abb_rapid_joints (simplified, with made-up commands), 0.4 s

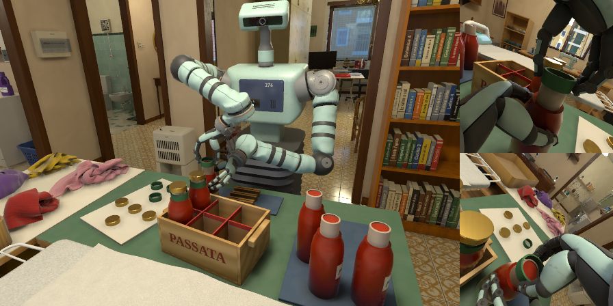R joints 110 21 -101 77 -129 131 -68, 487 -55 197, 2 -4 -100, 3 -100 4, 41, tips 12 13 105, 18 66 106, 3 65 106. L joints 30 12 -52 109 -5 -81 154, 483 -55 127, 56 -72 -42, -79 -61 1, 58, tips 12 -6 105, 17 -76 107, 3 -77 105. Torso joints 281. Base. Camera 1214 334 534, -86 -37 -36, -38 92 -3
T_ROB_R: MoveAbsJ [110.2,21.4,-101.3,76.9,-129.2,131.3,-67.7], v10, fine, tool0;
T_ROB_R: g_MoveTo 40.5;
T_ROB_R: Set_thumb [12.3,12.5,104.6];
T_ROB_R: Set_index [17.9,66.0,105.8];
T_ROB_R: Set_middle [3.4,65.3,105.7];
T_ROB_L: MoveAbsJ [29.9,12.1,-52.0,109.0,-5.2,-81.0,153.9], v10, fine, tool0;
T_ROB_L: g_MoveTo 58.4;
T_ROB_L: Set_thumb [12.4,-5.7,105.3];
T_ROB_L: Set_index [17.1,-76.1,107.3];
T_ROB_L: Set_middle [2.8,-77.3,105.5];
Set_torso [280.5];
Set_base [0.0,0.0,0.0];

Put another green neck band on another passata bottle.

T_ROB_R: MoveAbsJ [110.1,21.6,-101.3,77.1,-129.3,131.2,-67.6], v10, fine, tool0;
T_ROB_R: g_MoveTo 23.8;
T_ROB_R: Set_thumb [13.3,22.3,103.4];
T_ROB_R: Set_index [17.9,59.9,104.8];
T_ROB_R: Set_middle [3.4,62.2,104.7];
T_ROB_L: MoveAbsJ [29.9,12.1,-51.9,109.2,-5.2,-81.1,153.8], v10, fine, tool0;
T_ROB_L: g_MoveTo 42.9;
T_ROB_L: Set_thumb [16.5,-44.7,96.3];
T_ROB_L: Set_index [16.7,-55.8,107.2];
T_ROB_L: Set_middle [3.3,-57.7,102.4];
Set_base [0.1,0.2,0.0];
